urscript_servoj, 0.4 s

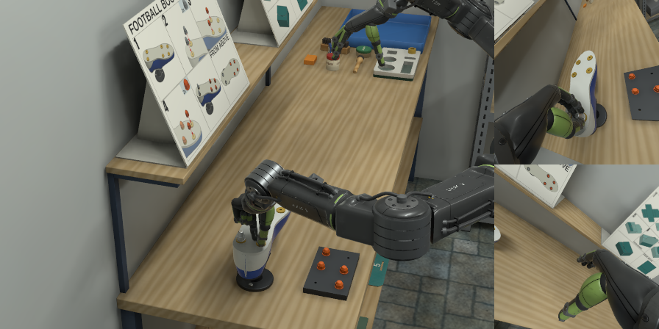R joints 102 52 -66 112 -103 99 -124, 469 -213 361, 0 0 -100, 100 0 0, 96, tips 15 -12 123, 21 106 124, 4 106 125, -13 107 122, -28 104 102. L joints 97 64 -103 90 114 -52 -37, 518 302 145, -1 1 -100, -60 80 1, 7, tips 15 -35 124, 25 -58 126, 6 -56 125, -10 -43 56, -22 -41 51. Torso joints 407. Base. Camera 20 1531 1074, 34 -80 -49, -92 -39 0
servoj([1.7780, 0.9062, -1.1526, 1.9558, -1.7952, 1.7270, -2.1649]) # right
rq_move(0) # right
set_thumb([0.015, -0.012, 0.123]) # right
set_index([0.021, 0.106, 0.124]) # right
set_middle([0.004, 0.106, 0.125]) # right
set_ring([-0.013, 0.107, 0.122]) # right
set_little([-0.028, 0.104, 0.102]) # right
servoj([1.6853, 1.1254, -1.8008, 1.5685, 1.9878, -0.8995, -0.6439]) # left
rq_move(235) # left
set_thumb([0.015, -0.035, 0.124]) # left
set_index([0.025, -0.058, 0.126]) # left
set_middle([0.006, -0.056, 0.125]) # left
set_ring([-0.010, -0.043, 0.056]) # left
set_little([-0.022, -0.041, 0.051]) # left
set_torso([0.407])
set_base([0.000, 0.000, 0.0000])

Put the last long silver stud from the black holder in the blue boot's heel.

servoj([1.7796, 0.9067, -1.1515, 1.9577, -1.7935, 1.7286, -2.1638]) # right
servoj([1.5399, 0.8787, -1.5976, 1.1192, 2.2161, -1.4813, -1.5398]) # left
rq_move(255) # left
set_thumb([0.017, -0.048, 0.120]) # left
set_index([0.023, -0.049, 0.123]) # left
set_middle([0.006, -0.050, 0.122]) # left
set_little([-0.022, -0.042, 0.051]) # left
set_base([0.000, 0.000, 0.0002])
